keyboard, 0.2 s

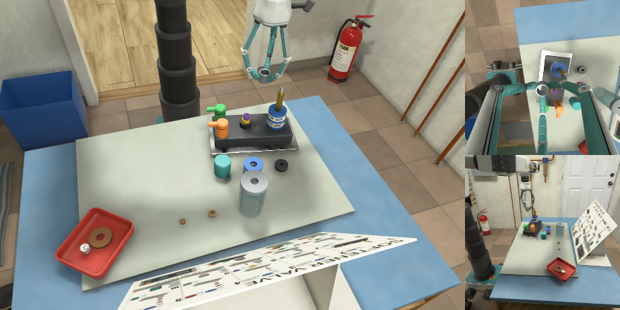R 103 497 694, 0 100 0, -29 0 -96, 24, tips 0 -19 199, 16 9 199, -15 9 199. Base. Camera 1484, 3 76 65, 100 -5 0

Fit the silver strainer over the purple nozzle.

> a7 f29 s8 e3 x15
